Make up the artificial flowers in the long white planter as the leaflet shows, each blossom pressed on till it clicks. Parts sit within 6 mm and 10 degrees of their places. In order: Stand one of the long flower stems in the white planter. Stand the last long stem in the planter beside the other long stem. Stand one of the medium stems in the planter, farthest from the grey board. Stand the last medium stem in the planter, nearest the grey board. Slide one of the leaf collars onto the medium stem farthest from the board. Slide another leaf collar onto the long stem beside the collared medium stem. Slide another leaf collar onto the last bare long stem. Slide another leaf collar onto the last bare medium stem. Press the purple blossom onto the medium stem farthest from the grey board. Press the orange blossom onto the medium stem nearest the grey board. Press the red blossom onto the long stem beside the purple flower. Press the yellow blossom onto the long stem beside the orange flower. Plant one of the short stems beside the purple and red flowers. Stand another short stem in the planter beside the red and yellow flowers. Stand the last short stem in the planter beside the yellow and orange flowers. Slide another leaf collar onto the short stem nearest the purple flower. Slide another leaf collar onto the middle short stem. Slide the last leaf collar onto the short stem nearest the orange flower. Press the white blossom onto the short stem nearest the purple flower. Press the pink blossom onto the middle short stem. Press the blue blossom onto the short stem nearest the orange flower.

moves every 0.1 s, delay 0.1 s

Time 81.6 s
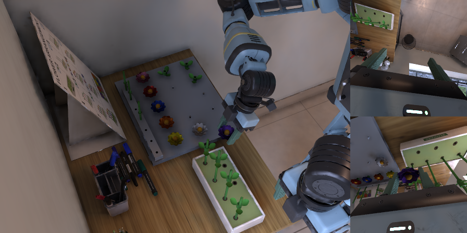C554 R532753411468594487539501408050e539702494 L548681318500600500541500409110e619645292

R520484456e493504450
R519485455e495503449
R516486454e498501448
R511486452e501497449
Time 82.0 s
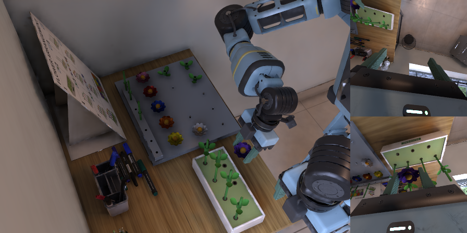C554 R540746391468594488539501408050e537703471 L548681318500600500541500409110e619645292

R506486451e504494450
R499487451e505492453
R491488452e506489457
R486489459
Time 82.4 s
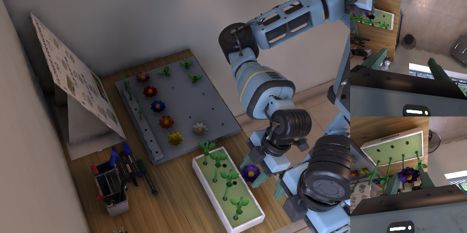C554 R539741369468594488539502408050e539699450 L549681318500600500541500409110e619645292

R484490470
R488494483
R493497493
hold
